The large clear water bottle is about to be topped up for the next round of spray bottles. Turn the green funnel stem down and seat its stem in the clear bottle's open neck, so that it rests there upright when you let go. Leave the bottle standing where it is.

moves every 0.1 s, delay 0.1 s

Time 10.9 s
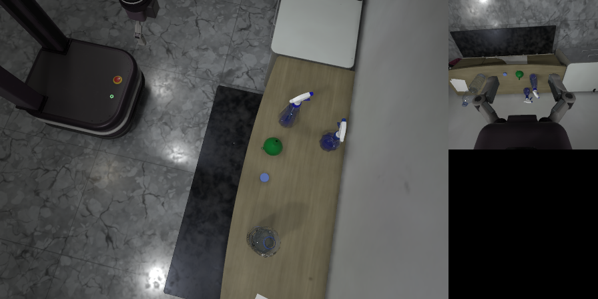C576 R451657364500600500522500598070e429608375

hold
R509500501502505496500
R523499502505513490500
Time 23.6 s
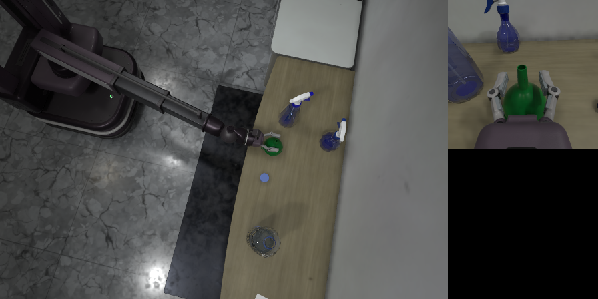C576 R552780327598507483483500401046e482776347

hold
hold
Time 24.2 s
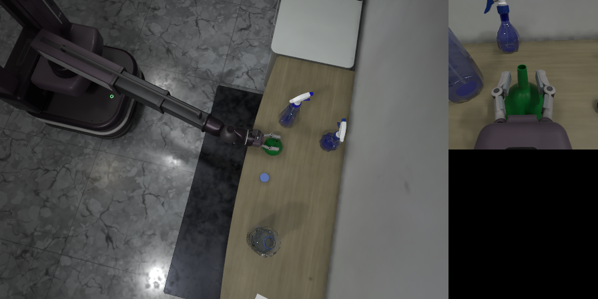C576 R552780327598507483483500401025e482776347

hold
hold
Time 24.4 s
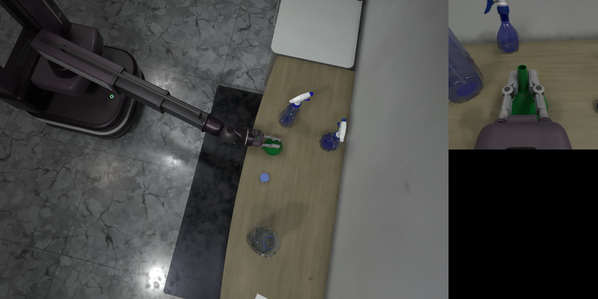C576 R552780327598506483483500401013e482776347

R500500500
hold
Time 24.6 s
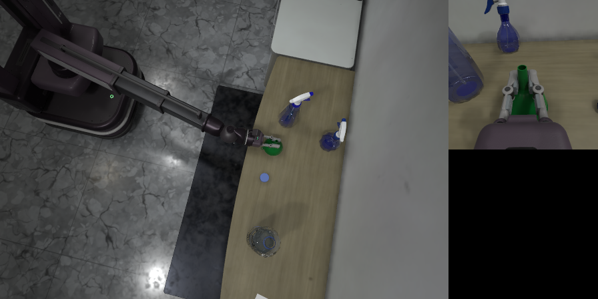C576 R552780327598506483483500401012e482776347

hold
hold
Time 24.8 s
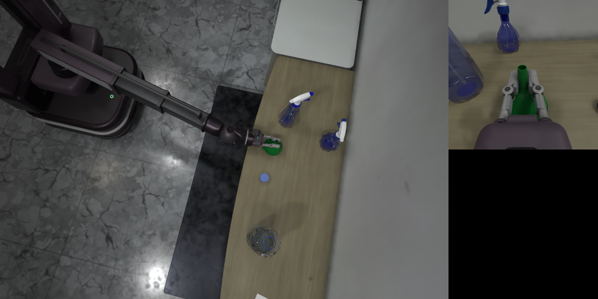C576 R552780327598506483483500401012e482776347

R500499500
R500496500
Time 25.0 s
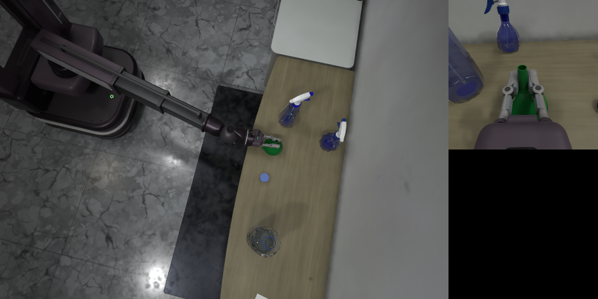C576 R552780327598506483483500401012e482776347

R500491500e500491500
R500486500e500486500
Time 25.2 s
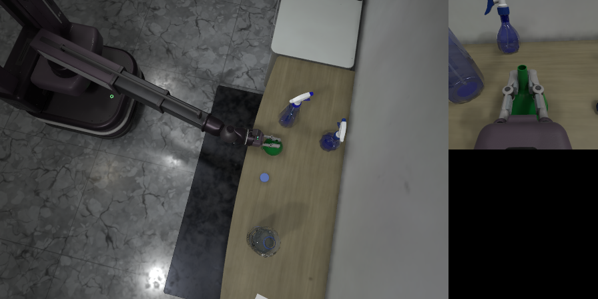C576 R552778327598507483483500401012e482775347

R500481500e500482500
R500476500e500479500
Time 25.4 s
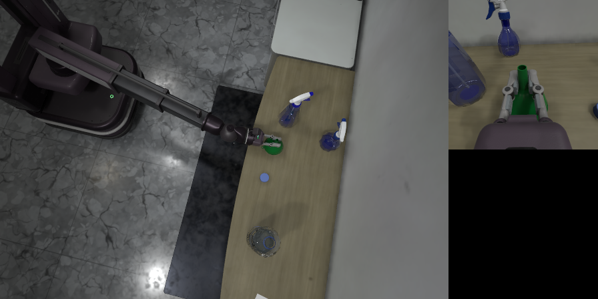C576 R552774327598507483483500401012e482771347

R500473500e500478500
R500471500e500478500
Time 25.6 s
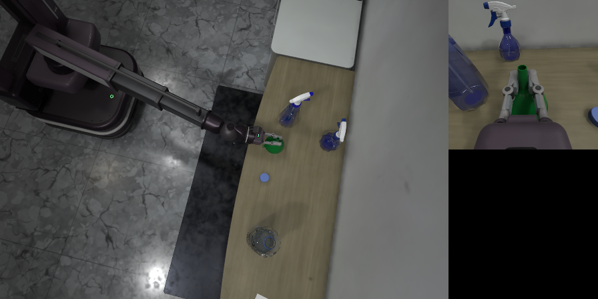C576 R552770327598506483483500401012e482768347

R500472500e500478500
R500474500e500478500
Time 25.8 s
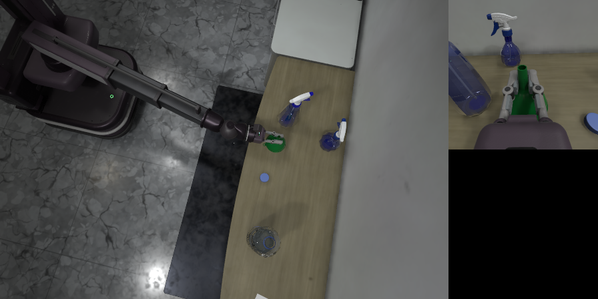C576 R552764327599505483483500401012e482763347

R500474500e500478499
R500474500e500478499
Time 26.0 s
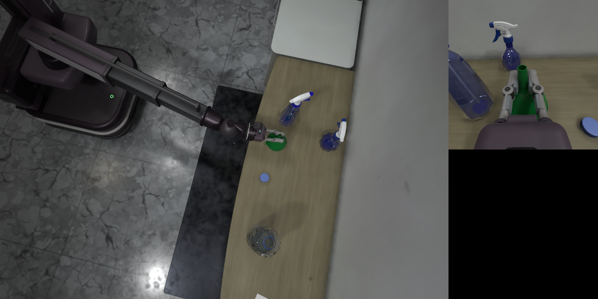C576 R552758327599504483483500401012e482756347

R500475500e500478499
R500475500e500478500
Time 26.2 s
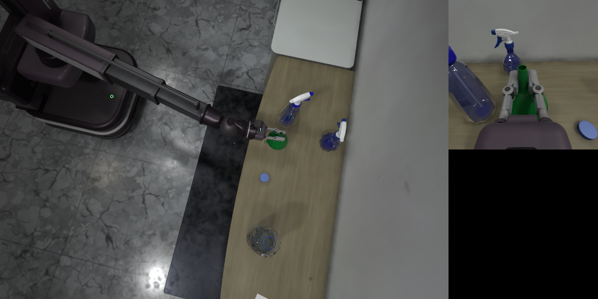C576 R552753327599505483483500401012e482751347

R500475500e500478500
R500475500e500478500
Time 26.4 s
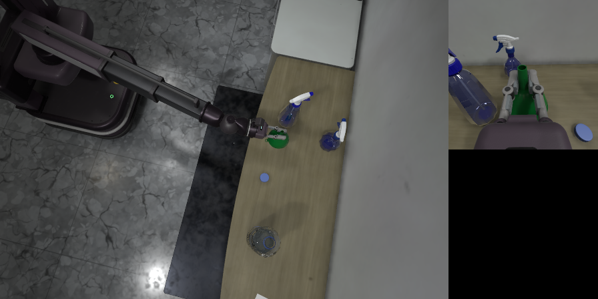C576 R552749327599505483483500401012e482748347

R500475500e500478500
R500474500e500478500
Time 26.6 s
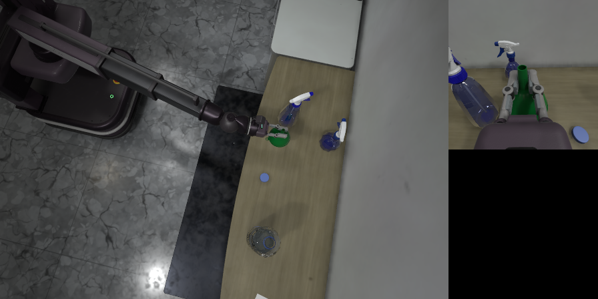C576 R552743327599505483483500401012e482741347

R500475500e500478499
R500475500e500478499
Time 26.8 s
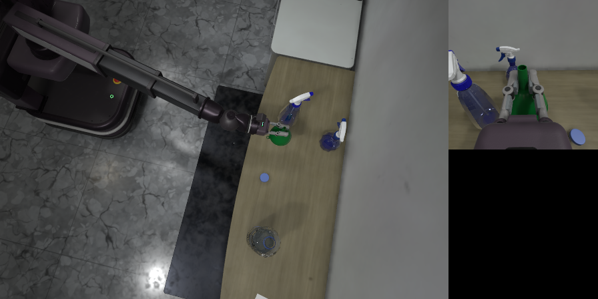C576 R552739327599505483483500401012e482738347

R500475500e500478500
R500474500e500478500
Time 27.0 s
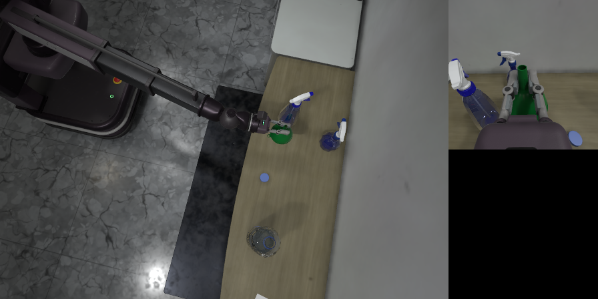C576 R552733327599505483483500401012e482731347

R500474500e500478500
R500475500e500478500
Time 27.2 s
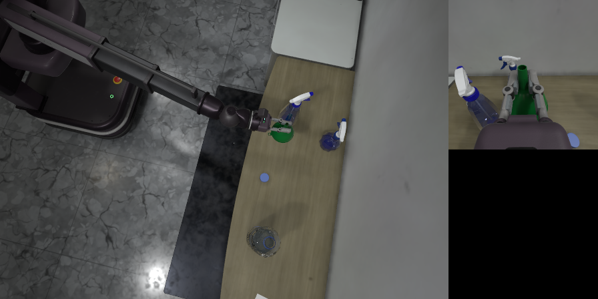C576 R552728327599505483483500401012e482726347

R500476500e500478499
R500479500e500478499
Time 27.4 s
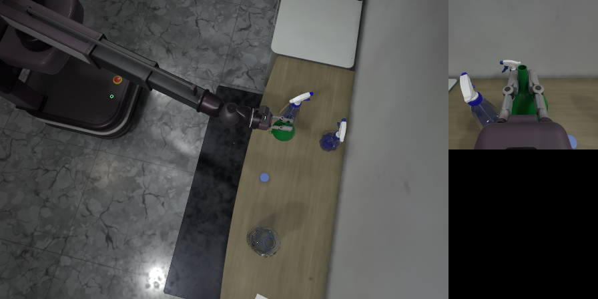C576 R552723327598505483483500401012e482721347

R500484500e500481499
R500489500e500488500
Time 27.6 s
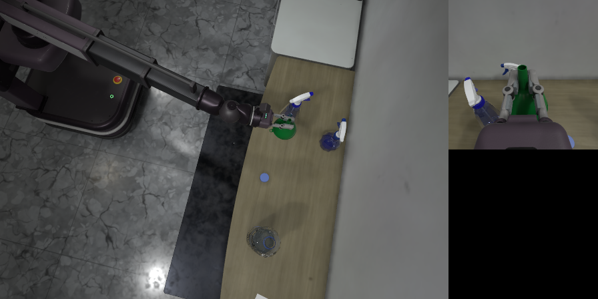C576 R552719327598506483483500401012e482716347

hold
hold
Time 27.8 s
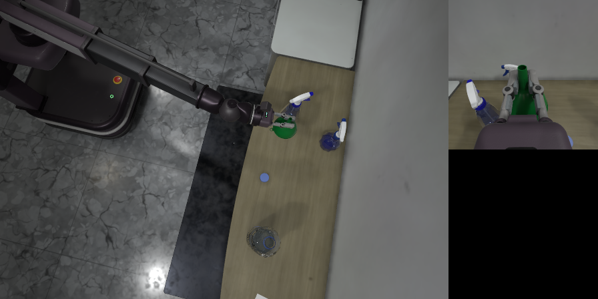C576 R552718327598507483483500401012e482715347

hold
hold
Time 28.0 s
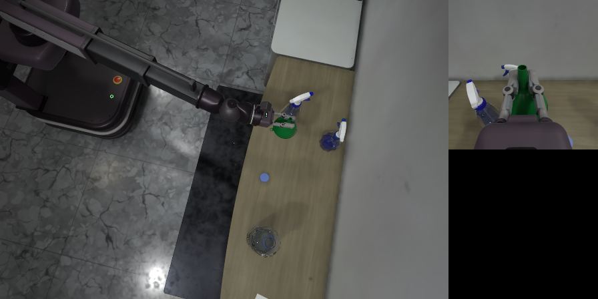C576 R552718327598507483483500401012e482715347

R499496488488501500500
R498492476476501500500
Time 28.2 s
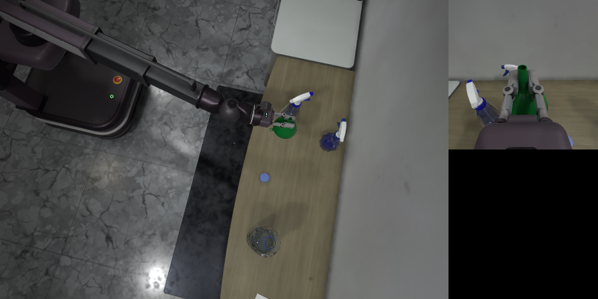C576 R552718325598505482483493402012e482715345

R498490471471502500500
R497490471470503501500
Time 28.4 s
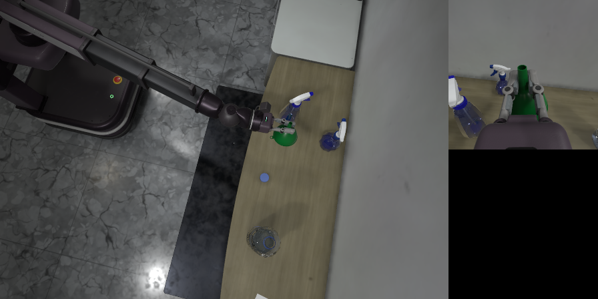C576 R551716320598502481482477404012e482715343

R496491470469503502500
R495491469468504502500
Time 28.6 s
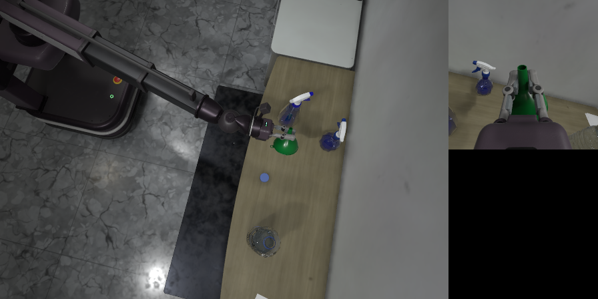C576 R550714312598497479480451415012e482715335

R495491469468505503500
R494492468467506504500
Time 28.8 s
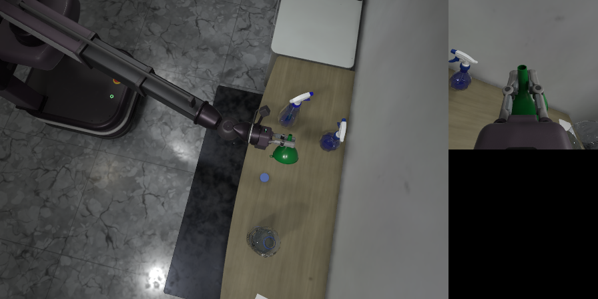C576 R549712305597494476478432430012e481715330

R494493467466506505500
R493493465465507506500
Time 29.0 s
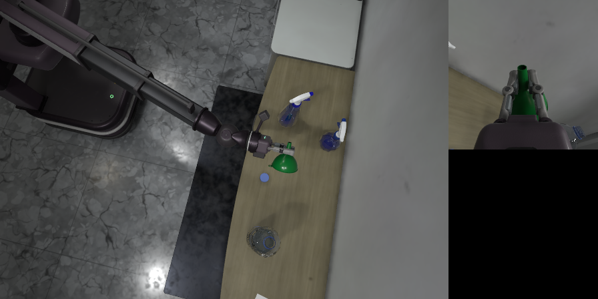C576 R548710298596491474478416450012e481715325

R492493463463508507500
R491494463462509508500
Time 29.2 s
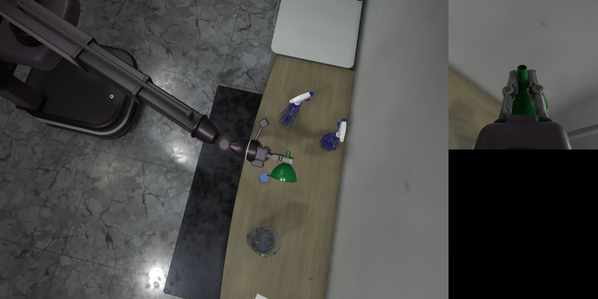C576 R547709290595488471480405476012e480715318

R489494461462510510500
R488495460461510511500
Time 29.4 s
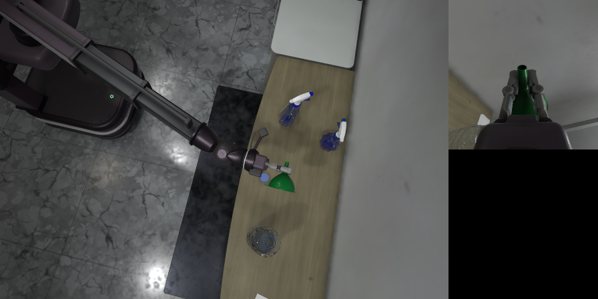C576 R544708282594485468486401506012e479715312

R488496459461511512500
R487496459460511513500
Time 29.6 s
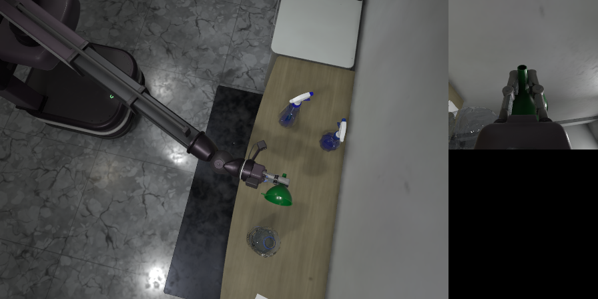C576 R542707275593484466493404528012e478715308

R486497458460512514500
R485498458460512516500
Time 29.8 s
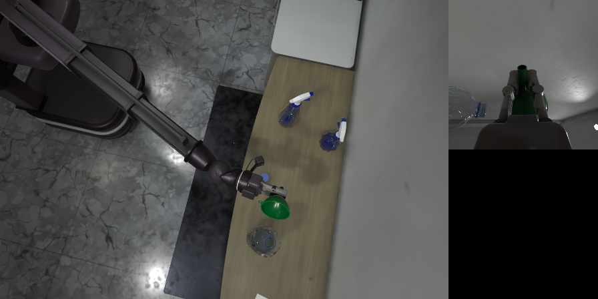C576 R539706263591482463509421561012e476715298

R484498457460513517500
R483498458462513517500
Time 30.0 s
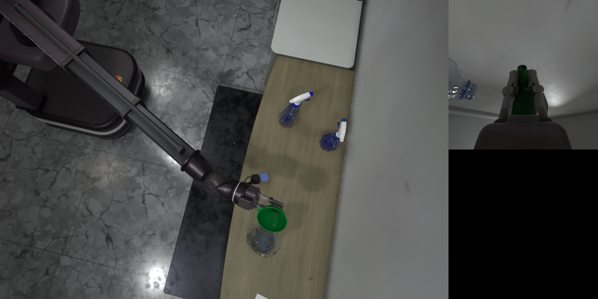C576 R536706254590481460524445580012e474715290

R483499460464512517500
R486499467469510515500
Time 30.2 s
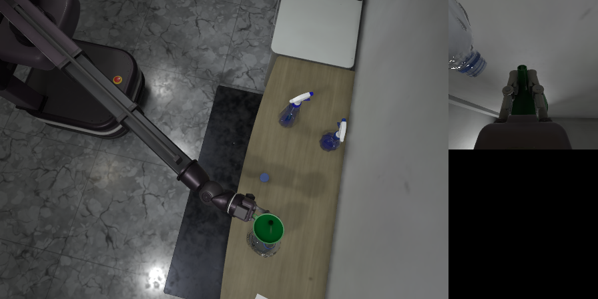C576 R532706245588481457537472589012e471715283

R488500473476509513500
R493500483485506508500
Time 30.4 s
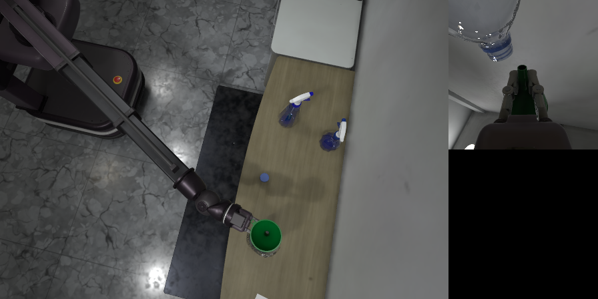C576 R529706239587481455545493589012e470715279

R497500493494502503500
hold
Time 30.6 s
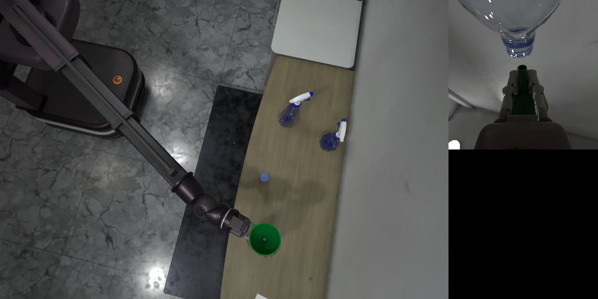C576 R529706237587481454546499589012e469715277

R500500501500501500500
hold
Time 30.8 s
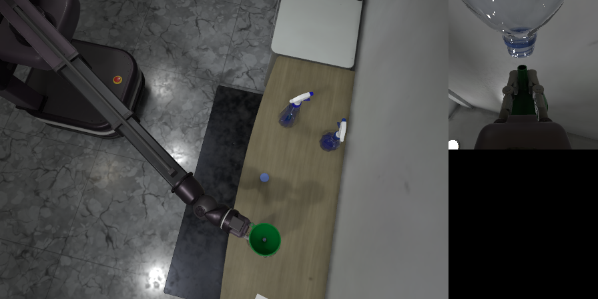C576 R529706237587481454547500588012e469715278

R500499500500500500500
hold
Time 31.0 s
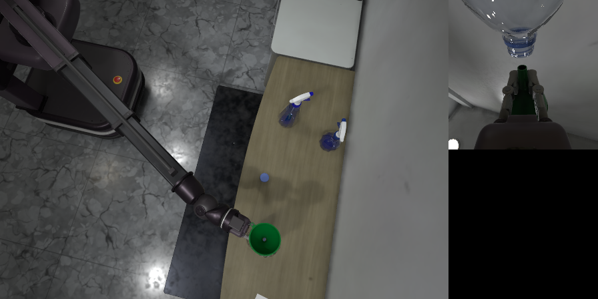C576 R529705237587481454547500588012e469715278

hold
R503500498
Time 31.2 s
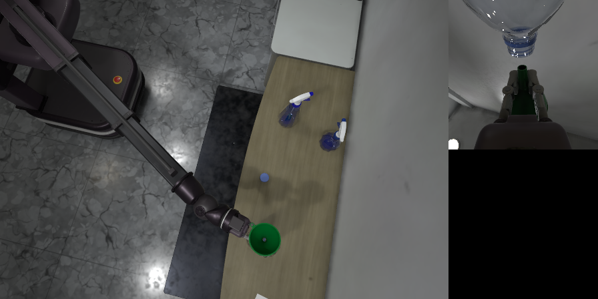C576 R529705237587480454547500588012e469715278

R507500496
R510501494500500501500
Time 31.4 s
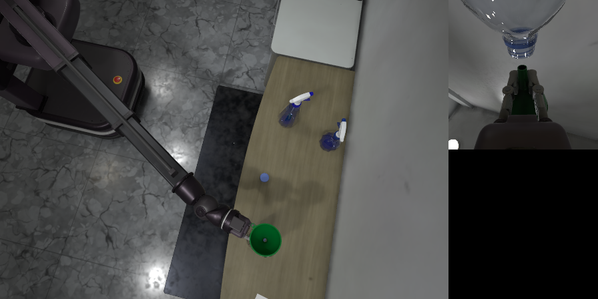C576 R530706236587481454547500588012e471715277

R510501494
R507504496501499502500
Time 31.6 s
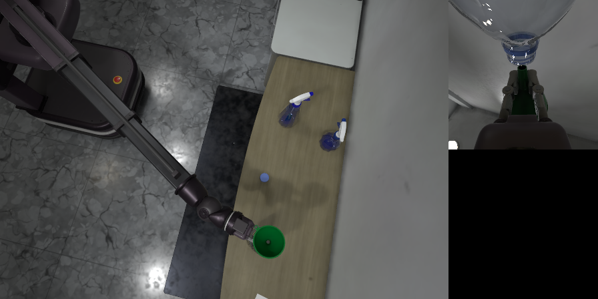C576 R532706235587481454547500588012e472715276

R504507498502499504500
R502508499502500505500
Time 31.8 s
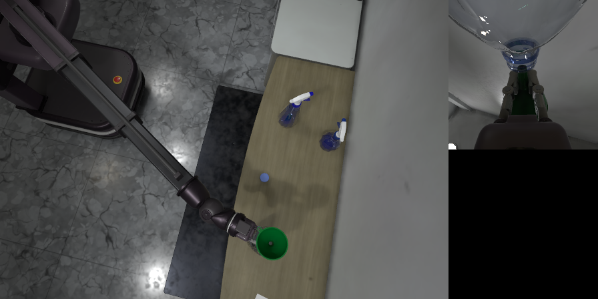C576 R533707235587483455546500589012e473715275

R501509499502500505500
R501509500503500505500
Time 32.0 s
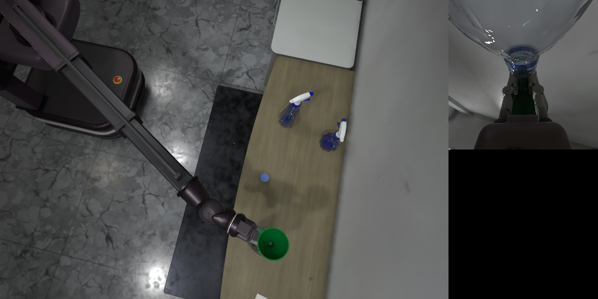C576 R534709235588488454546501589012e473715275

R500508499503500504500
R500505500502500503500
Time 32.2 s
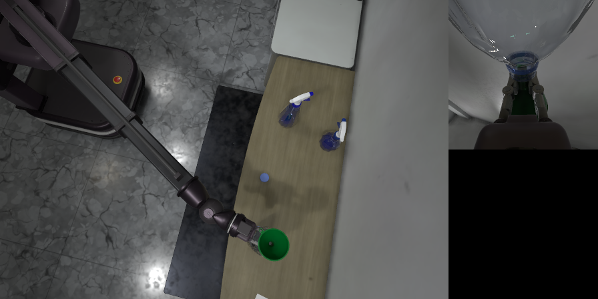C576 R534711234588491454546500589012e473715275

R500502500
hold
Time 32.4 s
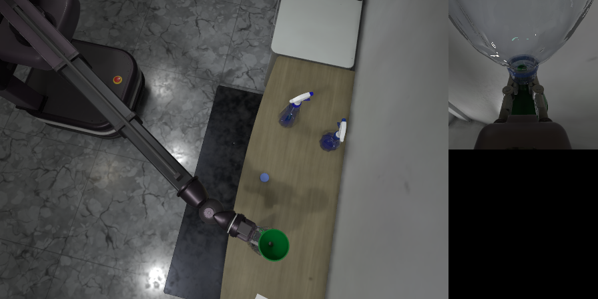C576 R534712234588493454546500589012e473715275

hold
hold
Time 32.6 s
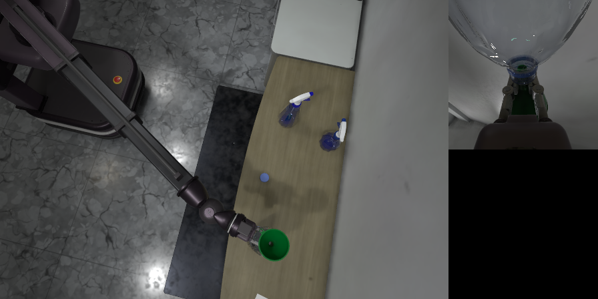C576 R534712234588493454546500589012e473715275

hold
hold
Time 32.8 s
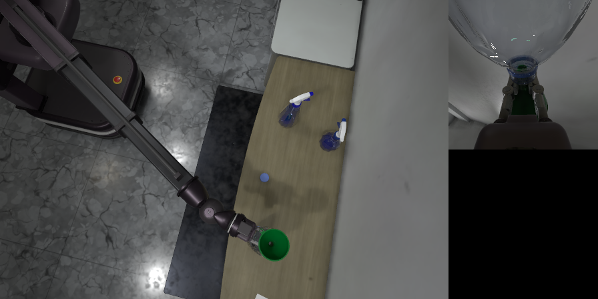C576 R534712234588493454546500589012e473715275

hold
hold
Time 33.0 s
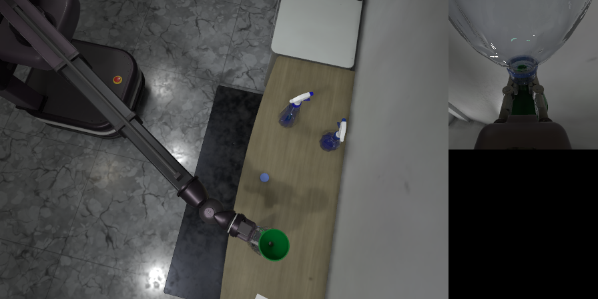C576 R534712234588493454546500589012e473715275

R500500500500500500540
R500500500500500500540
